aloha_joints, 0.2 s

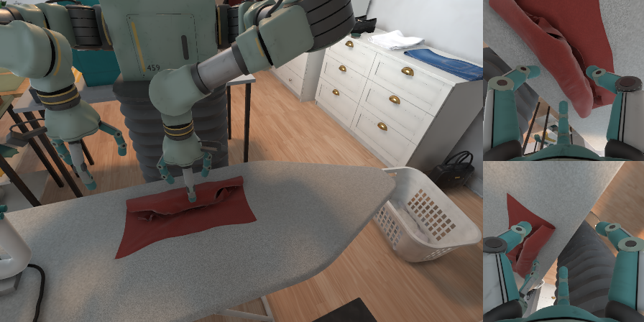R joints 108 39 -103 128 -109 96 46, 379 -152 1021, -1 0 -100, -98 -20 0, 109, tips 0 -63 147, 54 32 147, -54 31 147. L joints 108 16 -118 121 -106 73 90, 381 47 945, 0 0 -100, 98 20 0, 81, tips 0 48 146, 42 -25 147, -42 -24 147. Torso joints 391. Base. Camera 822 126 1394, -75 9 -66, 10 99 1
[1.889, 0.285, -2.067, 2.108, -1.854, 1.271, 1.577, 0.57, 0.000, 0.048, 0.146, 0.042, -0.025, 0.147, -0.042, -0.024, 0.147, 1.882, 0.680, -1.799, 2.236, -1.905, 1.680, 0.799, 0.77, 0.000, -0.063, 0.147, 0.054, 0.032, 0.147, -0.054, 0.031, 0.147, 0.391, 0.000, 0.000, 0.000]

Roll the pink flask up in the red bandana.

[1.840, 0.273, -2.094, 2.095, -1.906, 1.248, 1.606, 0.48, 0.000, 0.040, 0.146, 0.035, -0.021, 0.147, -0.035, -0.020, 0.147, 1.882, 0.680, -1.799, 2.235, -1.905, 1.680, 0.798, 0.77, 0.000, -0.062, 0.147, 0.054, 0.032, 0.147, -0.054, 0.031, 0.147, 0.391, 0.000, 0.000, 0.000]
